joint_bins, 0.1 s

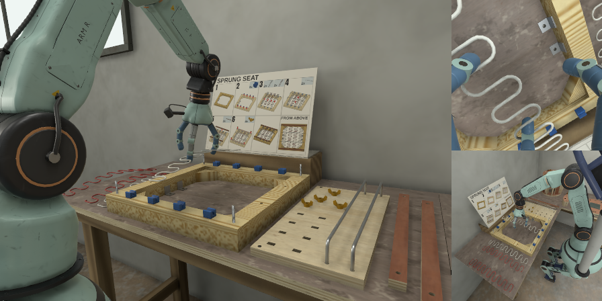R joints -7 12 102 14 53 -31, 447 106 131, 0 22 -98, 87 48 11, 106, tips 0 -66 147, 47 27 147, -54 33 147. Torso joints 152. Base. Camera -200 -458 283, 81 56 -18, 56 -83 -4

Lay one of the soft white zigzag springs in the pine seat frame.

139 128 128 130 130 116 166 128 127 128 129 129 128 127 129 128 128 128 128 128
